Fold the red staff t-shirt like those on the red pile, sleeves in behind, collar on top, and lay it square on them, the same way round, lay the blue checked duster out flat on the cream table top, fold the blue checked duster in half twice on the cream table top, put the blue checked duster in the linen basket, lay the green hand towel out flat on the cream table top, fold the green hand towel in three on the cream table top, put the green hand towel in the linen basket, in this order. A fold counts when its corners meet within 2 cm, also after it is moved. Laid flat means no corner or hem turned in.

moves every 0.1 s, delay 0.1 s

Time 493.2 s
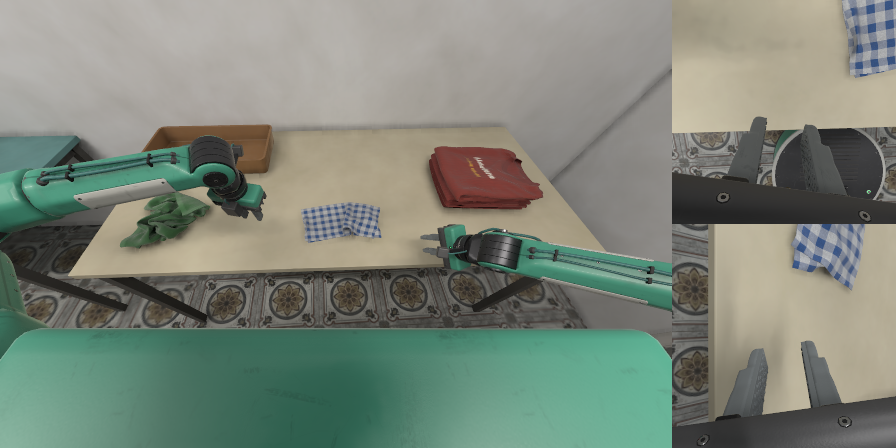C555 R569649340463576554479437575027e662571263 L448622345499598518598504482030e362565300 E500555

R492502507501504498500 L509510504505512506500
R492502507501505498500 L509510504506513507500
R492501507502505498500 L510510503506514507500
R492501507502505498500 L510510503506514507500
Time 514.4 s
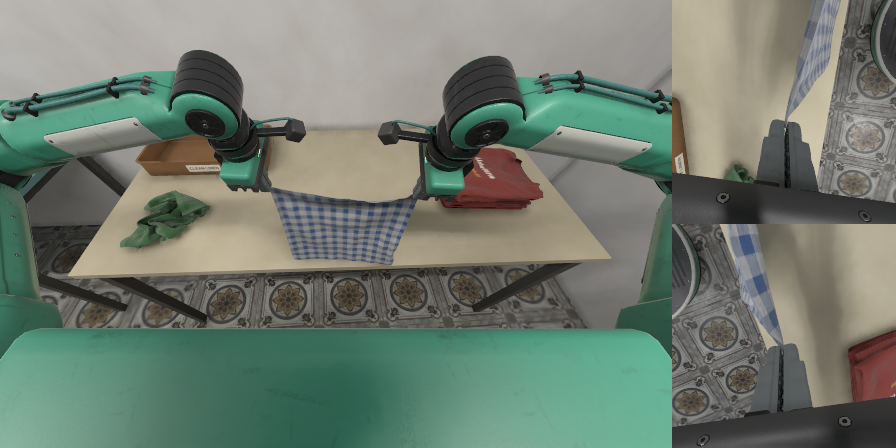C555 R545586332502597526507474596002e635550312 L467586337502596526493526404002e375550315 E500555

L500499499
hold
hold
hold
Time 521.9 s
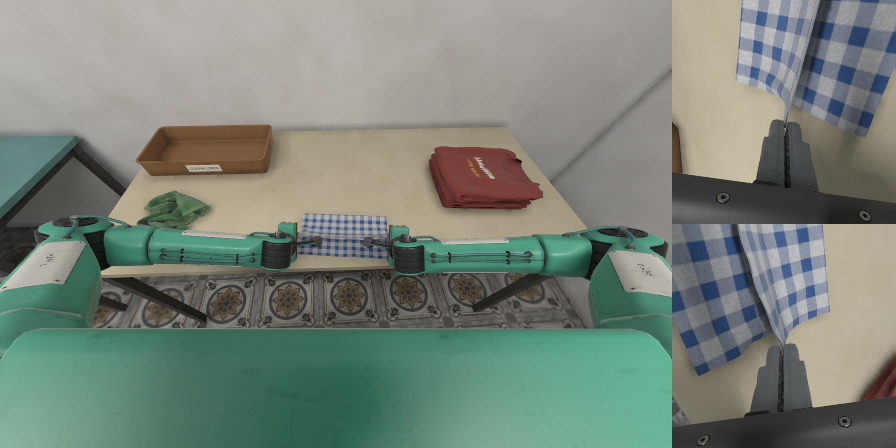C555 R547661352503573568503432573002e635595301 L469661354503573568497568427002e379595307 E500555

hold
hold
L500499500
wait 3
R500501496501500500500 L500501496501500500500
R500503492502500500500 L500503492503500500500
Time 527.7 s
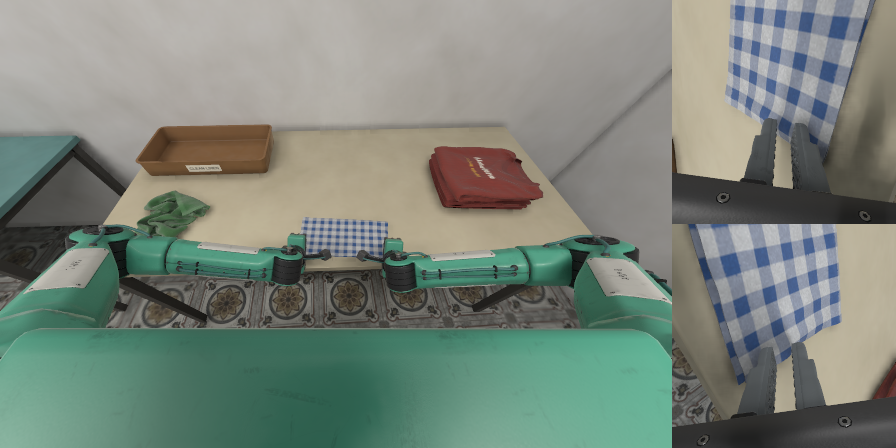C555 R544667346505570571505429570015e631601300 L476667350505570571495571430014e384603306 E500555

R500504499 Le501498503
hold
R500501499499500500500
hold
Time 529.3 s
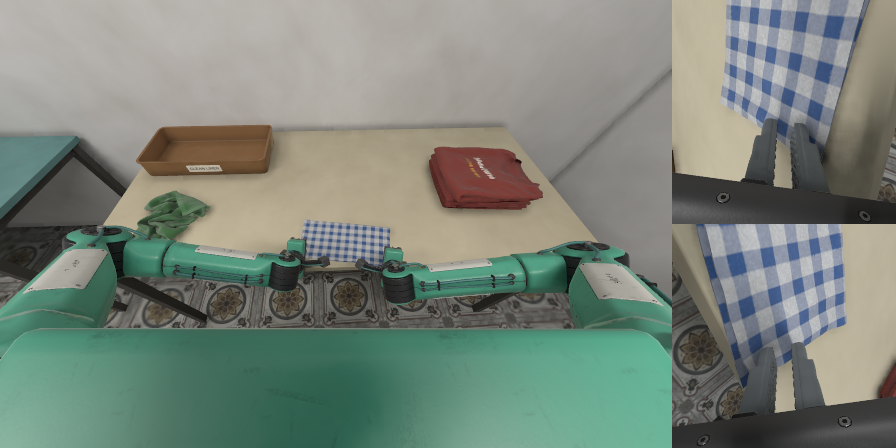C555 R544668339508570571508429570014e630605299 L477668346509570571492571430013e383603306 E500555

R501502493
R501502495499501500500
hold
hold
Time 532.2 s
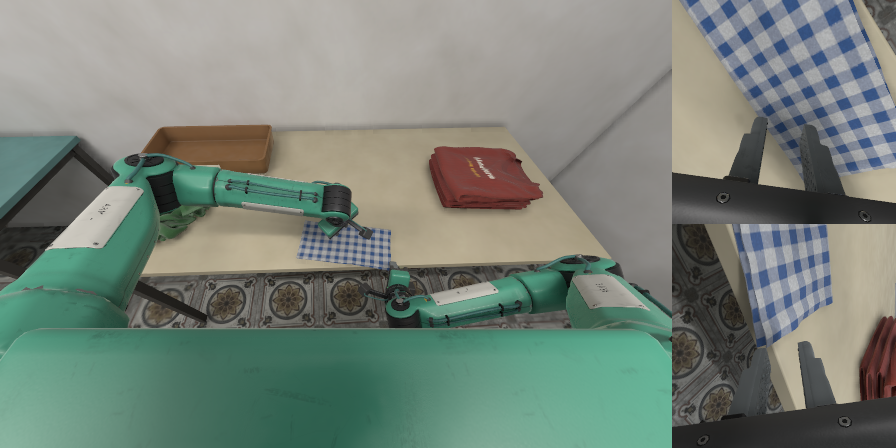C555 R546665326511558581508418557025e629610293 L508651354507595529425524439029e414578333 E500555

R500502494502500500500 L521496505493513506500
R500502495503500499500 L522498505493514505500
R500502496503500499500 L523500504493515504500
R500502496502500500500 L523503504493515502500e529498504
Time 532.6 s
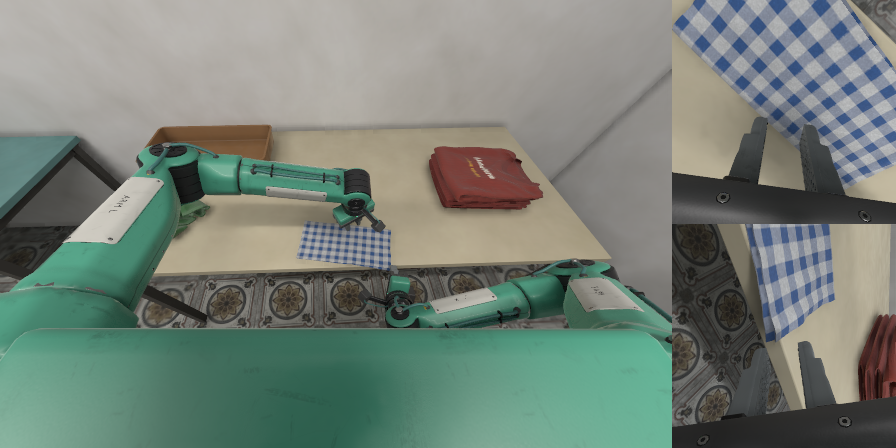C555 R546666324511555583507416554025e629612292 L518650357503598517412511454029e426576336 E500555

R499501497502500500500 L524505503493515501500e527501502
R499501498502500500500 L524505503493515501500
R499501498502500500500 L524506502493515501500
R500501497502500499500 L523506503493515501500
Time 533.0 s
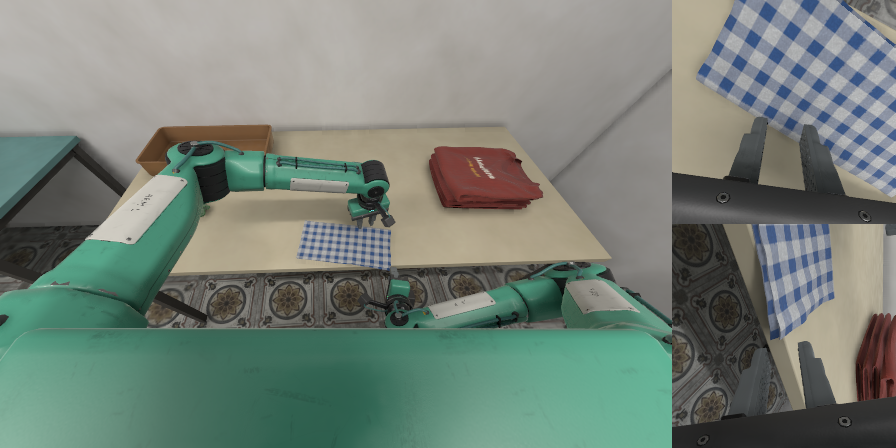C555 R546667323511552585507415551025e628613291 L529652358503600506403504475029e438576337 E500555

R500502497503500499500 L523505503493515501500
L523505503493515501500
R499501498502500500500 L523506502493515501500
R499501498502500500500 L521508502494513501500
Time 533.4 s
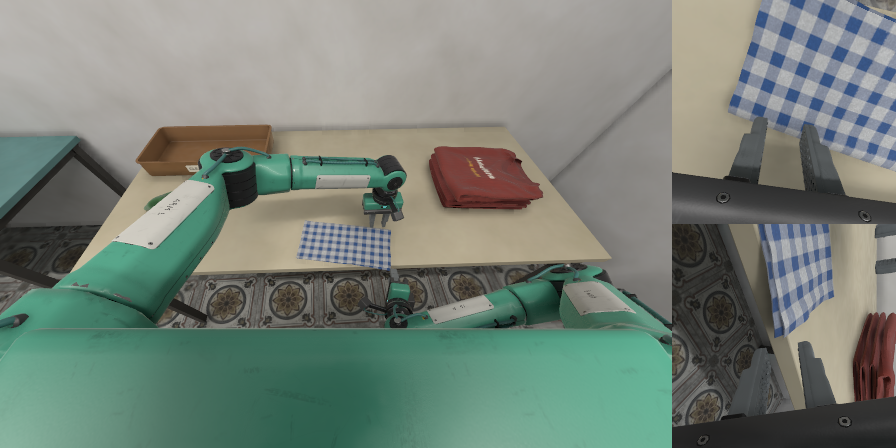C555 R546668322512549586507413549025e628614291 L539655360501600494400501497029e452579336 E500555

R500502498 L518510502495511500500
R499501498501500500500 L513512502497507500500
R499501498 L508513501
R499500499 L504508500
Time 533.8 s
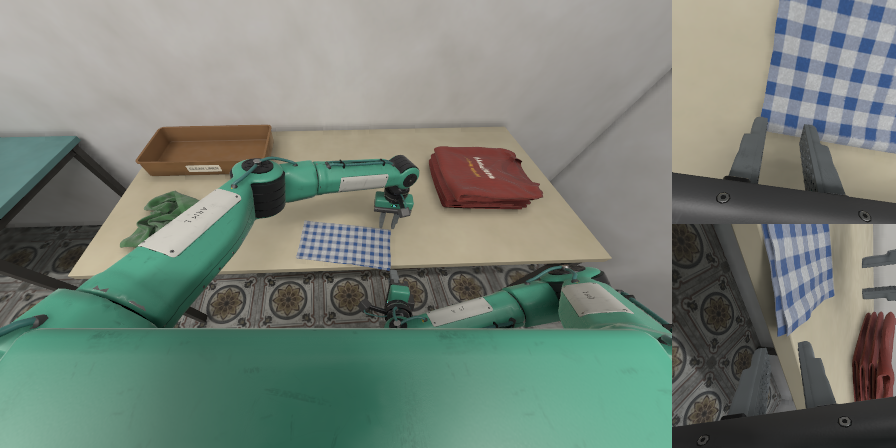C555 R546669321512547587507412547025e627615290 L547659362498599486401500513029e465583332 E500555

hold
hold
hold
hold
hold
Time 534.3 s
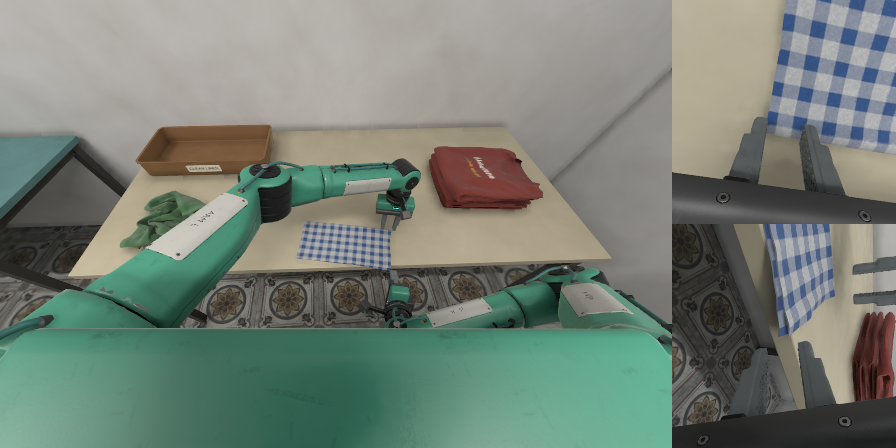C555 R546669321512547587507412547025e627615290 L549662362498599486401500513029e467584331 E500555

L498499499
hold
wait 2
R499500500502499499508 L499500499501500500500
R499501501505498499500 L500502500502500500500
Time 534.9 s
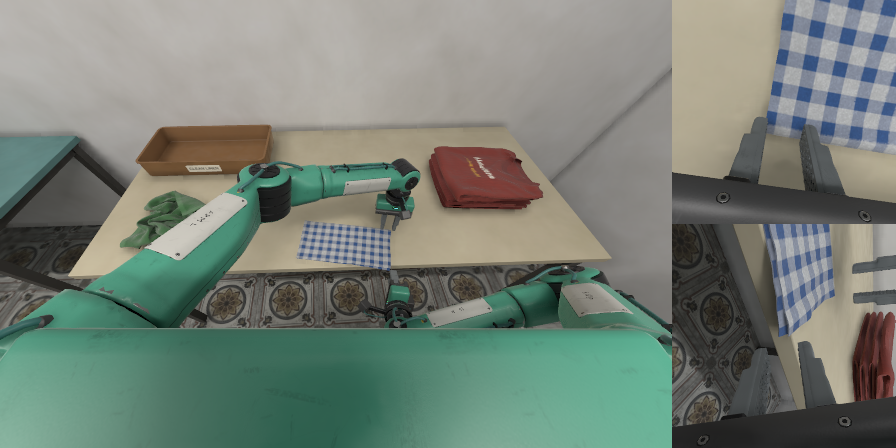C555 R546669321512547587507412547025e627615290 L548662362498599486401500513029e467584331 E500555

R499502502507497499500e499500503 L501504501503500500500
R499502503509496499500 L502504501503500499500
R499502504510496499500 L502505501503500499500e503499499
R498502503509496499500e501503494 L501506501503500499500
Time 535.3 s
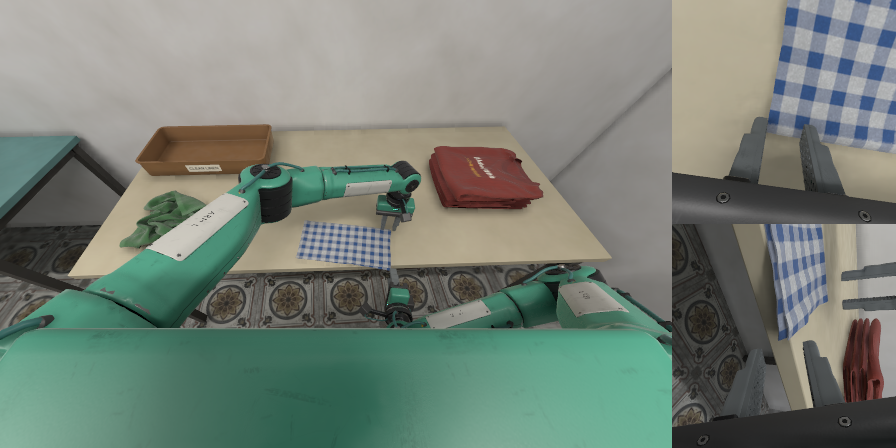C555 R546670323508538592504408538033e627616291 L549663362498599490401500513029e467584331 E500555

R499502505507497499500e502504491 L501506500503500500500
R500501507505499500500e502503493 L499507500503500500500
R499500509503500500500e500502498 L499507501503500499500
R499500509502500499500 L499507501503500499500
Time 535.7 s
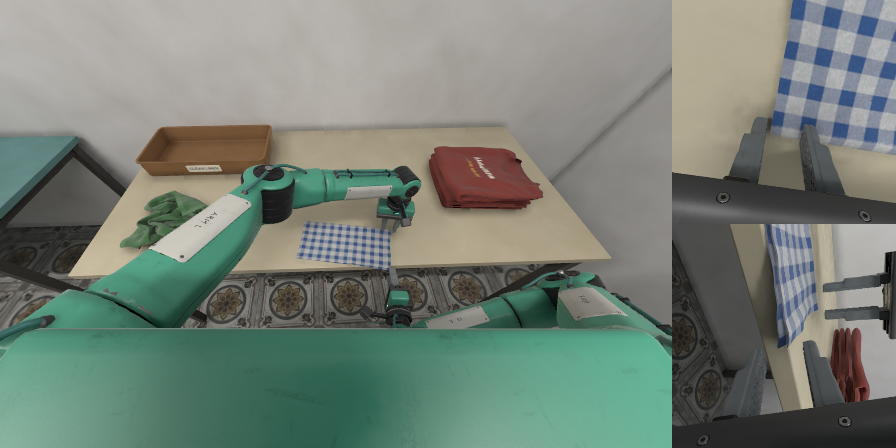C555 R546671325505528596502404528033e627617288 L550667363499600494401500513029e468585331 E500555

R499499509 L499507500
R499499508501500500500 L499506499
R500499506 L499505499
R499499504 L499503499
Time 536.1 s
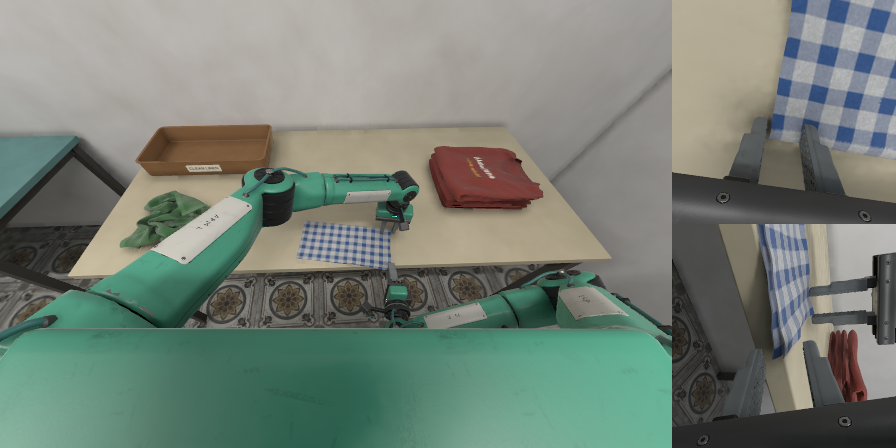C555 R546671329505526596501403526033e627617288 L550670364499600497401500513029e468586330 E500555

L499501499
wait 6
R499499499500500500491
hold
hold
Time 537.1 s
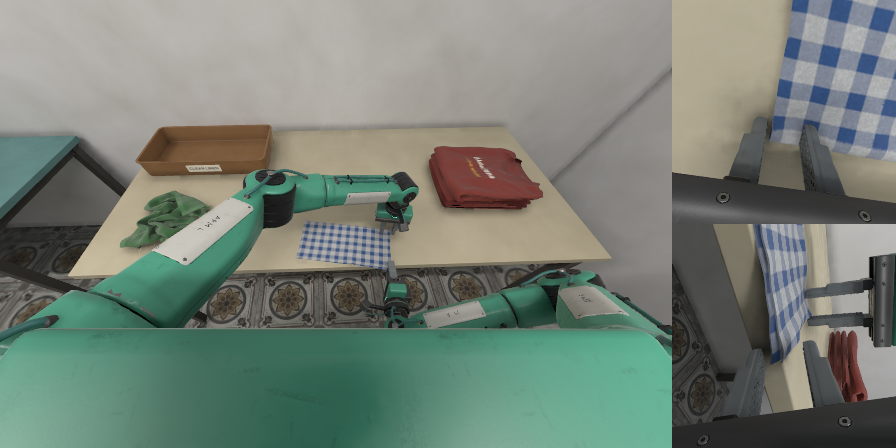C555 R546671331505526596501403526033e627617289 L550671364499600497401500513029e468587330 E500555

hold
hold
hold
R499499499500500500491
hold
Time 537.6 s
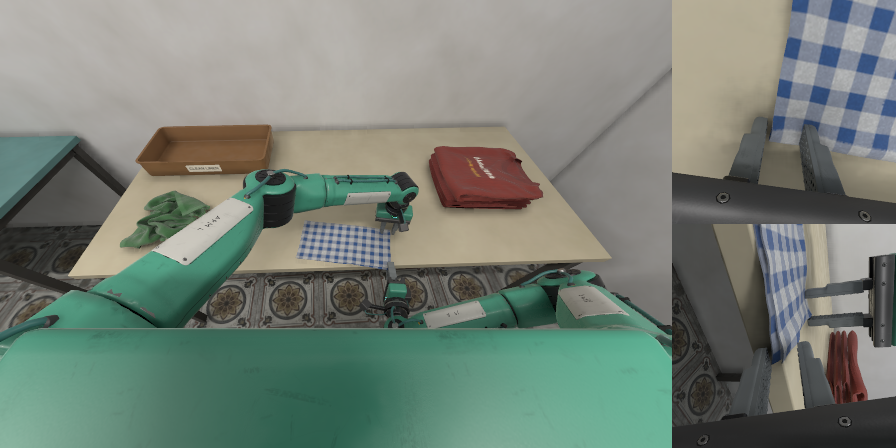C555 R546671331505526596501403526015e627617289 L550671364499600497401500513029e468587330 E500555

R499499499500500500494
hold
R499499500500500500497
hold
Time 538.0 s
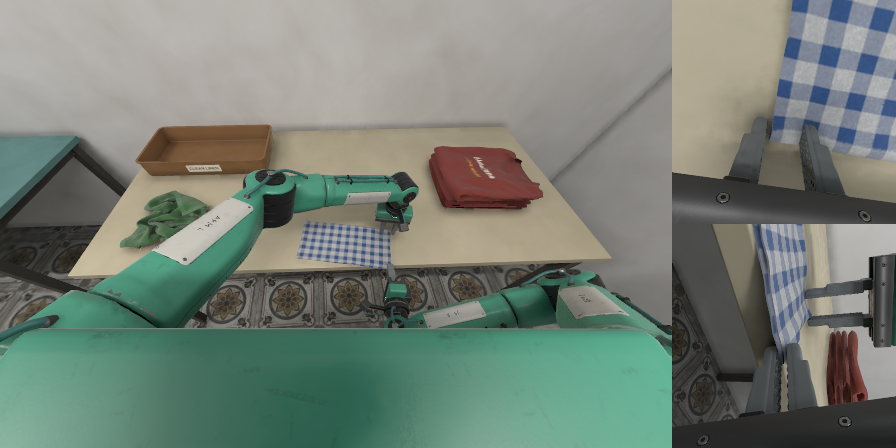C555 R546671331505526596502403526003e626617289 L550671364499600497401500513029e468587330 E500555

hold
hold
R499500499500500500497
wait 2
L498500499500500500497
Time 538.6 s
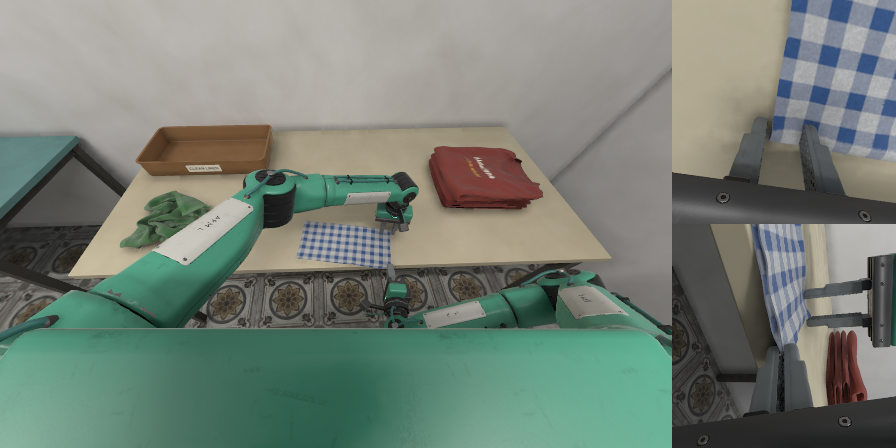C555 R546671331505525597502403525003e626617289 L550671364499600497401500513029e468587330 E500555

L496500499
L494500500
L495501500500500500497
hold
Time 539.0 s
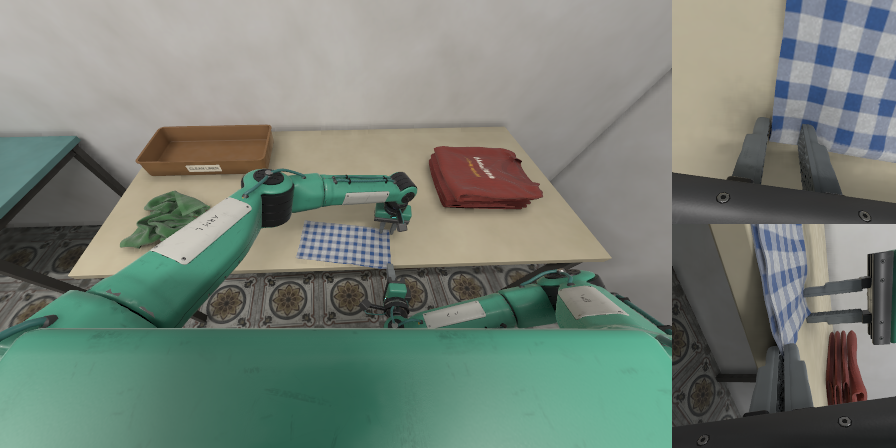C555 R546671331505525597502403525003e626617289 L548671364499600497401500513022e467587331 E500555

L498500499
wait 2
L496500499500500499497
L495501500
L496501500500500500497
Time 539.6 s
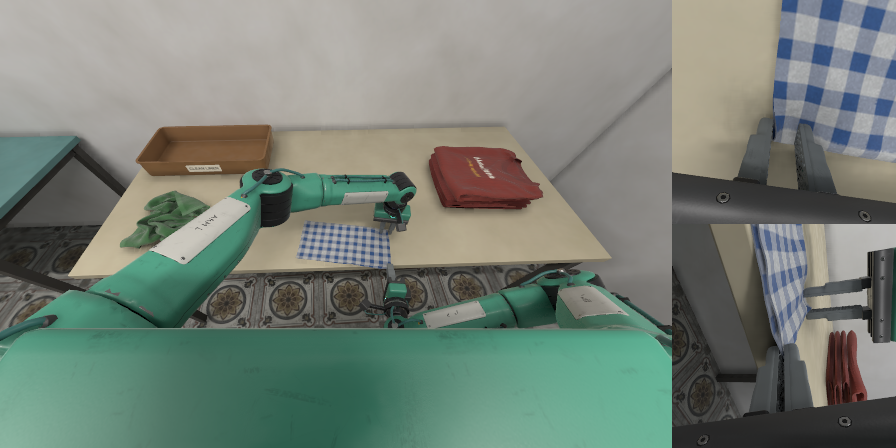C555 R546671331505525597502403525003e626617289 L548671364499600497401500513020e466587331 E500555

hold
L498501499500500500497
hold
L499501499500500500497
